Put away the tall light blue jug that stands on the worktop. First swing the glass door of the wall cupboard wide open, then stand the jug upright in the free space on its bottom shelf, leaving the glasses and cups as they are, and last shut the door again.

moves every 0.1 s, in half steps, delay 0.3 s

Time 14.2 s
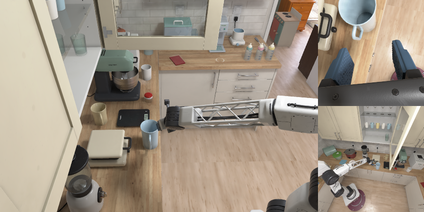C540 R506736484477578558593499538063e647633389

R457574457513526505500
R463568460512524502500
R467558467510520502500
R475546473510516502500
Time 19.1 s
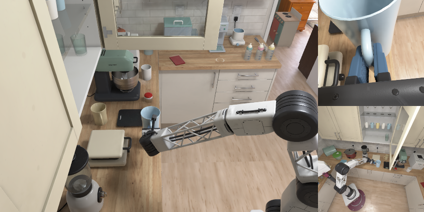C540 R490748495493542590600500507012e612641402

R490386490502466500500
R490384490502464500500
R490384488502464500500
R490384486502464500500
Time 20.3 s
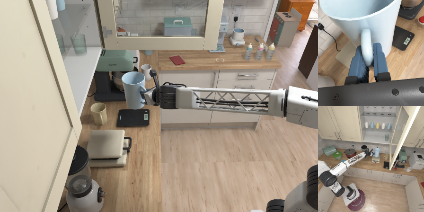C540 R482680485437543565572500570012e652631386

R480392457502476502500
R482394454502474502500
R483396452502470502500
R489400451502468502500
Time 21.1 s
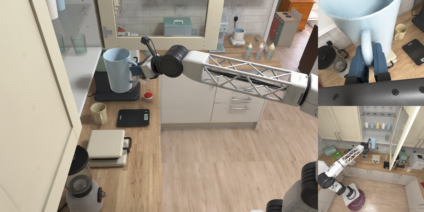C540 R475636467417543535539499592012e658630384

R472480489502474502500
R449494499500484502500
R430498505500494502500
R408502511
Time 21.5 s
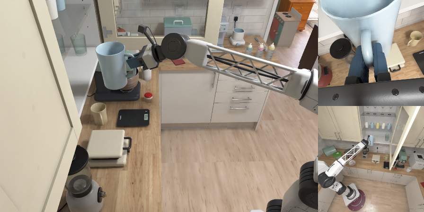C540 R472626461411543515516499599012e656630384

R396500511
R388502511
R388500511
R390498512
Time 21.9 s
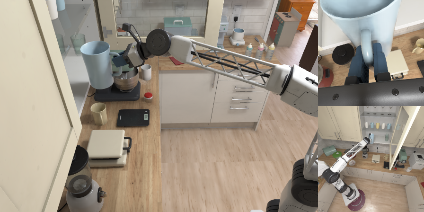C540 R456625463410543511511499599012e643630390

R394498513
R404498510
R415500508
R432504505
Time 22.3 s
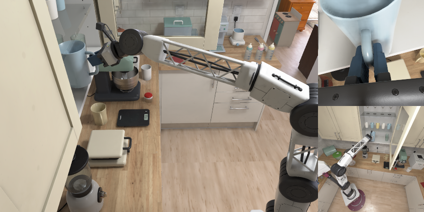C540 R433625465410543510511499599012e622632399

R448510506
R471514505
R486520501
R496512499
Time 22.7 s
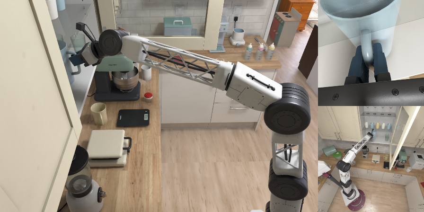C540 R416627467410543511511499599012e605635405

R500504500
hold
hold
R500500500500500502500
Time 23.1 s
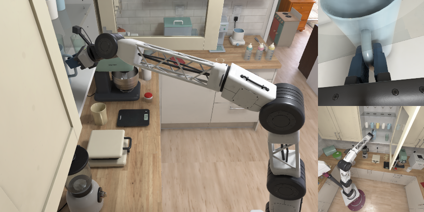C540 R413630467410543511511499599012e602637406

R500502500
R500506500
R500510500
R500510500
R500510500
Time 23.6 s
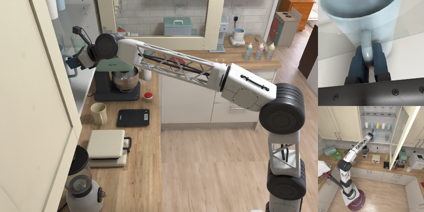C540 R413630467410543510511500599012e602637406

R500510500
R500498500500500500500
hold
hold
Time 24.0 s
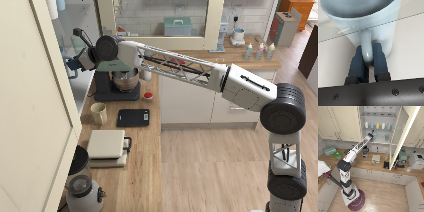C540 R413632467410542510511500599012e602636406

hold
hold
hold
R498500500500500500524
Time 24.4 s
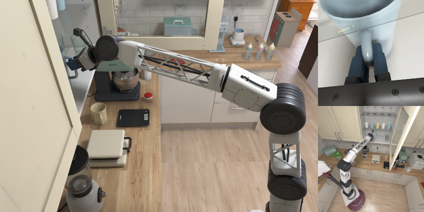C540 R413632467410542510511500599012e602636406

hold
hold
hold
hold
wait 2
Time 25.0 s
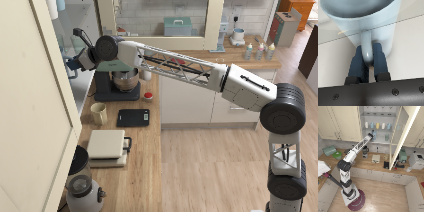C540 R413632467410542510511500599012e602636406

hold
R502500500
R518500499
R542498496
R565496492
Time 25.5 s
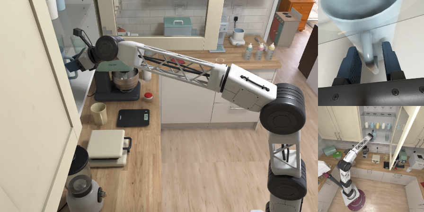C540 R413632467410542510511500599036e602636406

R579496491
R585496492
R583494491
R575496492
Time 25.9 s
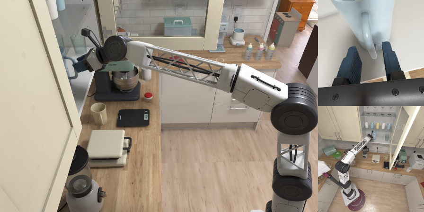C540 R423632466410542510511500599036e610634404

R562498493
R539500497
R514500499
hold
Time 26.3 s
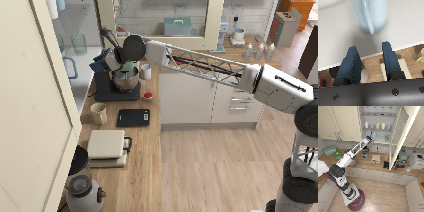C540 R440631464410542510511500599036e625631398

hold
R526500513498498498500
R552500526498496498500
R576498537500494498500
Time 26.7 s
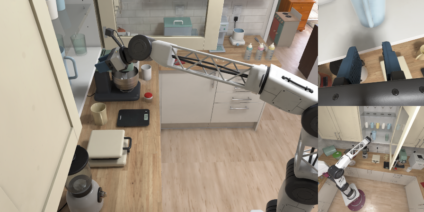C540 R443631464410542510511500599036e630631396

R589500545501492496500
R599500549499492494500
R601498550499492496500
R600500551499492496500
